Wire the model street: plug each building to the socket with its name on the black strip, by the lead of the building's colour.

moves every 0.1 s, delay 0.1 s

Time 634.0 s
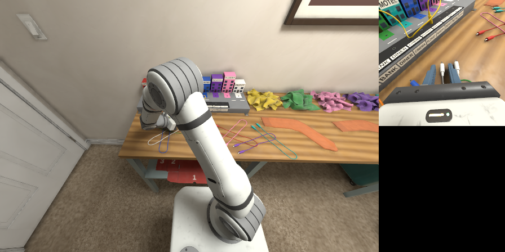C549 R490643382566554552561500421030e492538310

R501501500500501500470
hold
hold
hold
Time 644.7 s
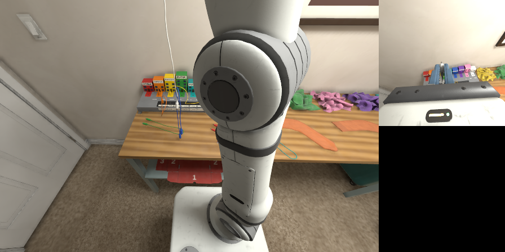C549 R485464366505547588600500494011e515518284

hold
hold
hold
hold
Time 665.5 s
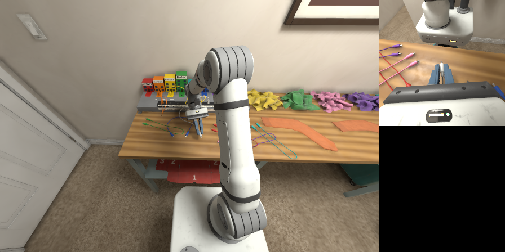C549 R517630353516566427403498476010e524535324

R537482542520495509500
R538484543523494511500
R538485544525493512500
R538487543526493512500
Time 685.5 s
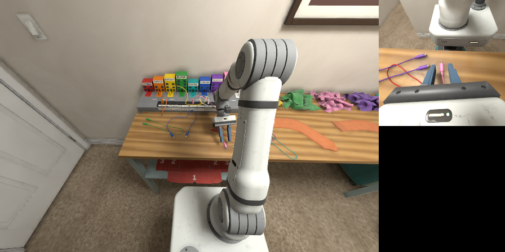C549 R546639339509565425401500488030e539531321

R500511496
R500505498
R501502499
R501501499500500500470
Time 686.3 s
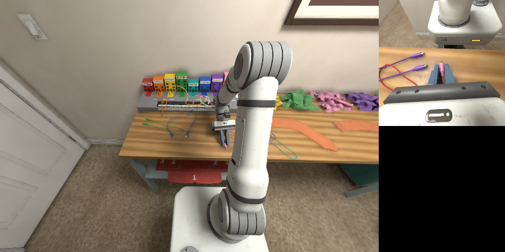C549 R546642337509565425401500488011e539532322

hold
hold
hold
R499493503504499500500
R498483508508499500500
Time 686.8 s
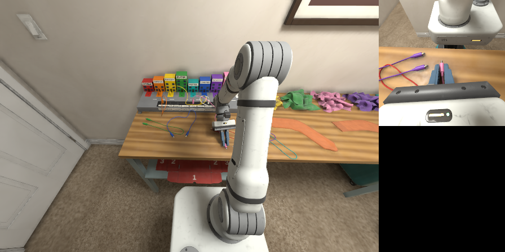C550 R546642337510566426401500487011e539532321

R498473518513500502500
R501469530517501505500
R505472541520502510500
R509477546522502516500
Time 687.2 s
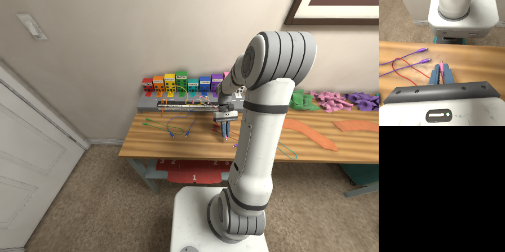C549 R547630349503582443401496488011e540525310

R511482548524500519500
R511484547525498519500
R511485548526496518500
R512485550526495516500
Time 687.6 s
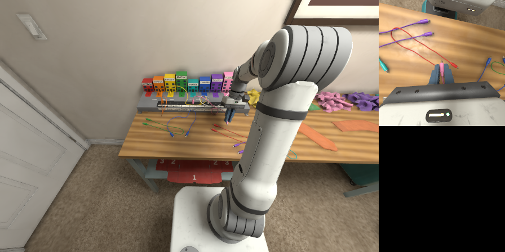C549 R552623372477595478406473479011e546523305

R512486552527494514500
R512486553528493511500
R513487553528492508500
R513487553528492506500
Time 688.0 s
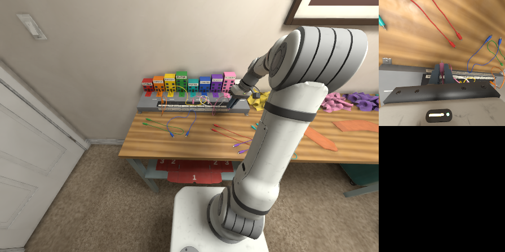C549 R557617391465593508413471461011e551524306

R512487554528492504500
R512488554527492501500
R512489554525493499500
R512490554523494498500
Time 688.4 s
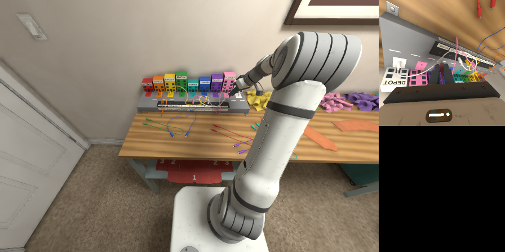C549 R563611416460582541419490442011e555527311

R511494551518495497500
R508499546513497497500
R504507534
R502511520502499500500
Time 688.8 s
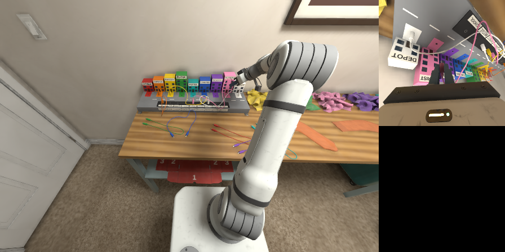C549 R566611432461576551422502438011e558534320

R500509508
hold
hold
hold
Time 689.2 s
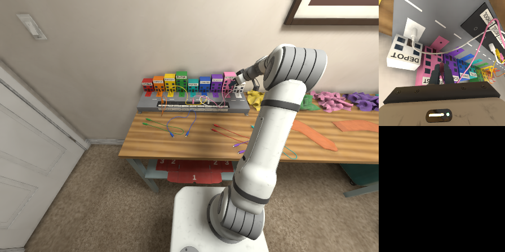C549 R566613434460576551422502437011e559535323

hold
R500500500
R500505500
R500514500
R500522500501500501500
R500527501
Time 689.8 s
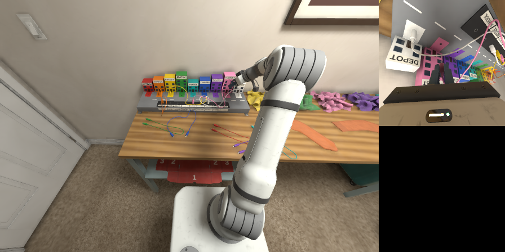C549 R566617434460576551422502437011e560537324

R501526500501500501500
R500523500
R500516500
R500510500
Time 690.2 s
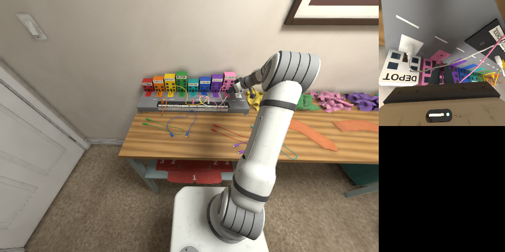C549 R566627434459575552422501437011e561540327

R500507500
R500508499
R500509500
R500511500
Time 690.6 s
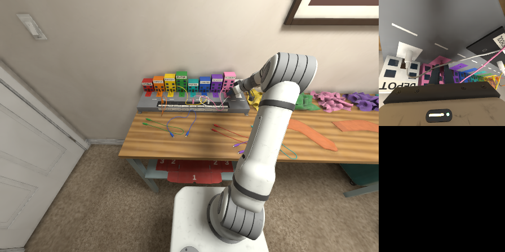C549 R566631434459575553422502437011e562541328

R500513500
R500514500
R500512500
hold
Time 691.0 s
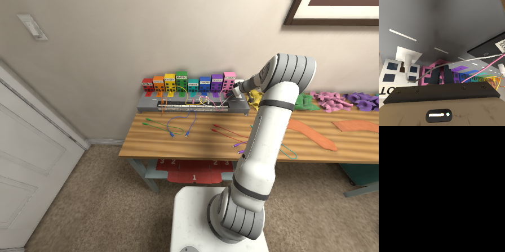C549 R566632435459574554422502437011e562541329

R500509500
R500503500
R500499500
hold
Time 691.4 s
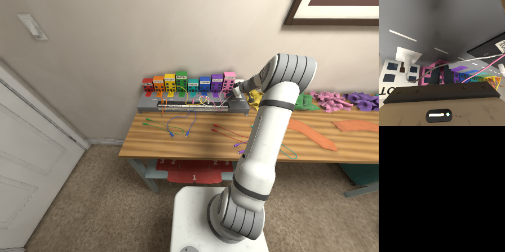C549 R566632434459574553422501437011e562541328

hold
R500499500500500500515
hold
hold
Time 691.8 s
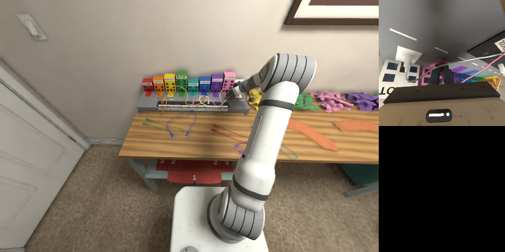C549 R566632434459575552422501437011e562541328

hold
hold
hold
R501498499
R505492494500501500500
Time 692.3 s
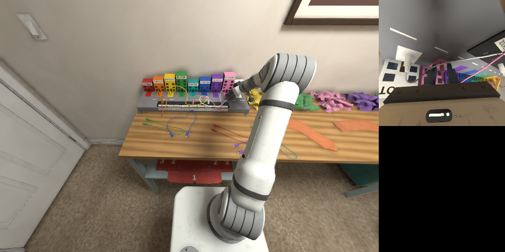C549 R566632434459575552422501437026e562541328

R509484488501503500500
R515472480502505500500
R520464474502507501500
R522463471498514507500
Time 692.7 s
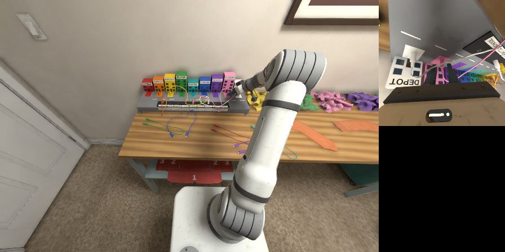C549 R571623428462574556419502441026e561533319

R521470471494522515504
R517480474491525520500
R515488476490525522500
R513494479490525523500
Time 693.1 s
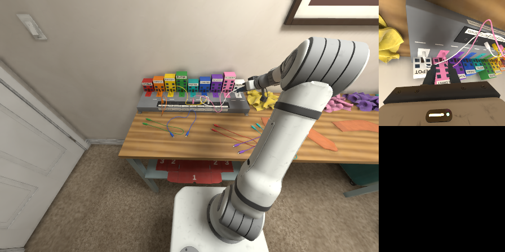C549 R579612417464571561407479469030e561527308

R512497479489525523500
R512499479489524523500
R512499479489524523500
R512501479489524524500
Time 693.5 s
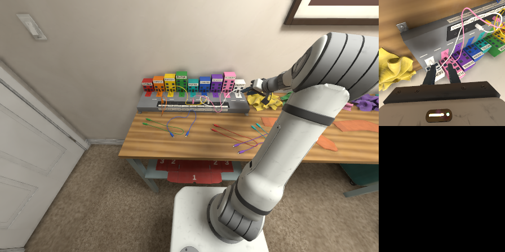C549 R584611408463568563415447507030e562525302

R511501479489524524500
R511502479489523524500
R511502479489523524500
R511504479489523524500
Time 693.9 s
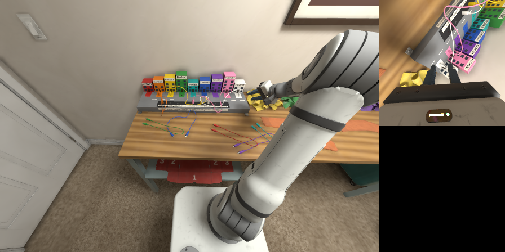C549 R589611399462565566447426542030e564523298

R511504479489523524500
R511505480490523525500
R511506480490523525500
R511507481489522525500
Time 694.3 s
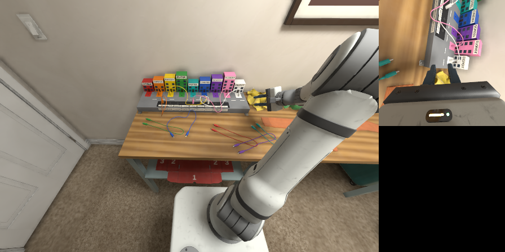C549 R593613391462561569493423564030e565522294

R511507481489522525500
R510509481489522525500
R510509481490522525500
R510510482490521526500
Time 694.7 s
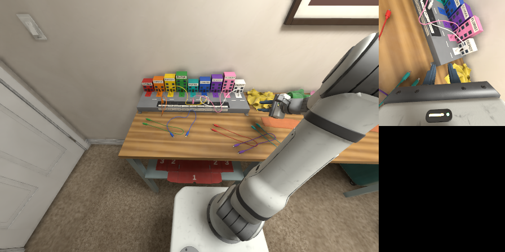C549 R598617382463558572545443569030e568522292

R510511483490521527500
R510514482490521526500
R510516480490520525500
R510522481491518523500
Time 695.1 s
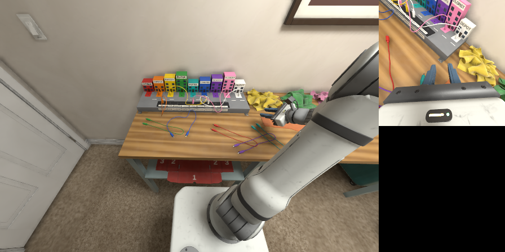C549 R602622375464555575577472557030e572524290

R509527484491514520500
R504527492493508513500
R500522499496502507500
R498513502498500503500
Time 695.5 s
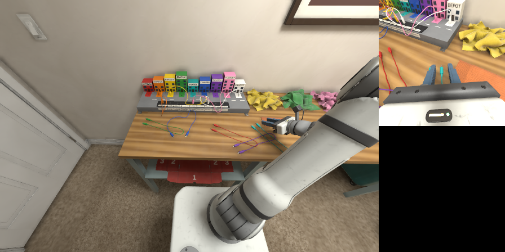C549 R604632370463554576589498545030e579528293

R500505501
hold
R500500500
R500501501
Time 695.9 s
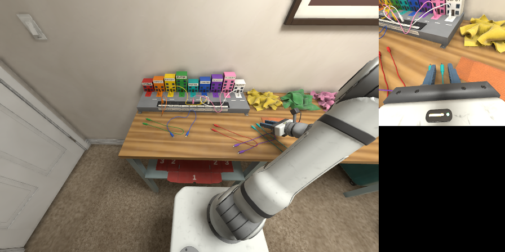C549 R604634370462554575589500545030e580528294

R498506503
R497512505
R496517507500501499500
R495517508
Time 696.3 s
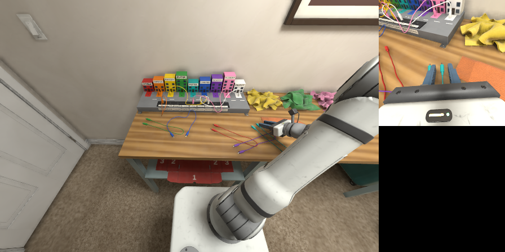C549 R604638372462554575589500545030e582530297

R495514507
R497510505
R499506502
R499503501
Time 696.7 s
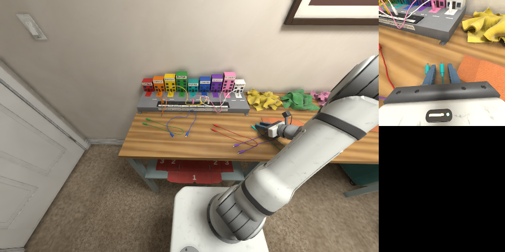C549 R602642374463554575590499544030e584532300

R499503501500500500470
hold
hold
hold
